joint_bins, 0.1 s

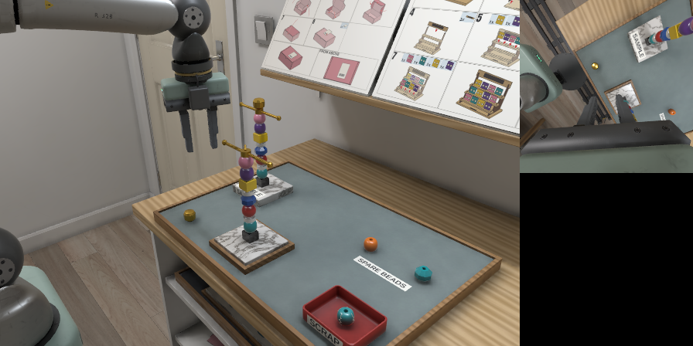R joints -13 -2 -27 101 -1 80 -82, 418 -100 208, 0 -1 -100, 93 -37 1, 34. Torso joints 376. Camera 30 -779 525, 54 71 -44, 78 -62 -4

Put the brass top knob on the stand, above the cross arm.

126 128 131 141 128 115 146 79 128
